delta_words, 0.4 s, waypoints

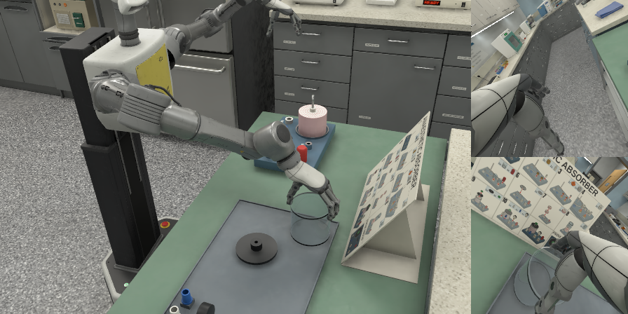R 158 853 995, -1 100 0, 89 1 -45, 104, tips 8 -13 131, 25 112 135, 6 111 136, -11 108 131. L 153 680 1890, -1 100 0, -100 -1 -5, 104, tips 9 10 133, 25 -112 135, 7 -113 135, -11 -113 131. Base. Camera 954, -4 56 83, 100 7 0

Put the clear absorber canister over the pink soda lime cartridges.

R up 53 near 1 tipaway 0 close 11t499511502i500488503m500494500r500497500 L right 1 B500500500
